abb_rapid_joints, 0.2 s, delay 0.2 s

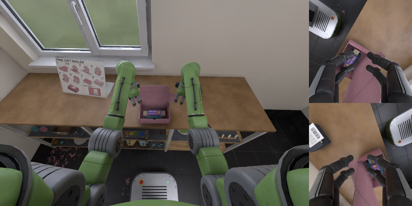R joints -4 2 62 52 53 -140 -96, 575 -169 1019, 13 0 -99, -89 45 -12, 32, tips 19 -24 147, 18 24 147, -18 24 147, -18 -24 146. L joints -9 -4 77 42 54 -140 -86, 552 126 1033, 9 -1 -100, 85 52 7, 29, tips 18 23 147, 18 -22 146, -18 -23 147, -18 23 146. Torso joints 789. Base. Head 0 54. Camera 107 0 1625, 58 0 -81, 0 -100 0
T_ROB_R: MoveAbsJ [-3.7,1.7,62.4,52.2,53.2,-140.0,-95.9], vmax, fine, tool0;
T_ROB_R: g_MoveTo 31.8;
T_ROB_R: Set_thumb [18.6,-24.0,146.6];
T_ROB_R: Set_index [18.4,23.8,146.8];
T_ROB_R: Set_middle [-18.4,24.1,146.6];
T_ROB_R: Set_ring [-18.4,-23.9,146.4];
T_ROB_L: MoveAbsJ [-8.8,-4.3,77.0,41.7,53.8,-140.3,-85.7], vmax, fine, tool0;
T_ROB_L: g_MoveTo 29.0;
T_ROB_L: Set_thumb [18.4,22.7,146.6];
T_ROB_L: Set_index [18.4,-22.3,146.1];
T_ROB_L: Set_middle [-18.4,-23.1,146.6];
T_ROB_L: Set_ring [-18.4,22.6,146.3];
Set_torso [788.7];
Set_base [0.0,0.0,0.0];
Set_head [0.0,54.4];

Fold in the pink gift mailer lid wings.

T_ROB_R: MoveAbsJ [-6.8,20.2,52.0,42.6,52.8,-139.6,-111.0], vmax, fine, tool0;
T_ROB_R: g_MoveTo 29.9;
T_ROB_R: Set_thumb [18.6,-23.5,146.6];
T_ROB_R: Set_index [18.4,22.8,146.8];
T_ROB_R: Set_middle [-18.4,23.1,146.6];
T_ROB_R: Set_ring [-18.4,-22.9,146.4];
T_ROB_L: MoveAbsJ [-6.3,19.9,55.2,38.1,50.7,-136.3,-120.8], vmax, fine, tool0;
T_ROB_L: Set_index [18.4,-22.5,146.1];
T_ROB_L: Set_middle [-18.4,-23.5,146.3];
T_ROB_L: Set_ring [-18.4,22.9,146.4];
